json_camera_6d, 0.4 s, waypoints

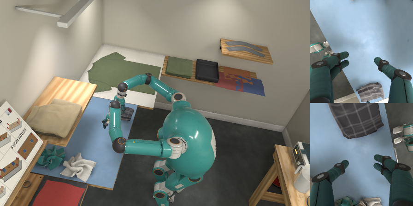R -290 57 2053, -26 72 64, 85 48 -20, 60, tips 0 -39 146, 12 38 147, -12 38 147. L -320 189 1886, -27 72 64, -85 -49 21, 60, tips 0 40 146, 12 -38 146, -12 -38 147. Base. Camera 2351, 13 -75 -64
{"right": {"position": [-0.290, 0.057, 2.053], "rotation": [0.455, -0.495, 0.740, 0.853, 0.482, -0.201], "gripper": 0.060, "thumb": [0.000, -0.039, 0.146], "index": [0.012, 0.038, 0.147], "middle": [-0.012, 0.038, 0.147]}, "left": {"position": [-0.320, 0.189, 1.886], "rotation": [-0.464, 0.487, -0.740, -0.845, -0.493, 0.205], "gripper": 0.060, "thumb": [0.000, 0.040, 0.146], "index": [0.012, -0.038, 0.146], "middle": [-0.012, -0.038, 0.147]}, "base": [0.000, 0.000, 0.000]}

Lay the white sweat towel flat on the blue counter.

{"right": {"position": [-0.290, 0.058, 2.054], "rotation": [0.455, -0.496, 0.740, 0.853, 0.482, -0.201], "gripper": 0.060, "thumb": [0.000, -0.039, 0.146], "index": [0.012, 0.038, 0.147], "middle": [-0.012, 0.038, 0.147]}, "left": {"position": [-0.321, 0.190, 1.887], "rotation": [-0.464, 0.488, -0.740, -0.845, -0.493, 0.205], "gripper": 0.060, "thumb": [0.000, 0.040, 0.146], "index": [0.012, -0.038, 0.146], "middle": [-0.012, -0.037, 0.147]}, "base": [0.005, 0.070, 0.000]}
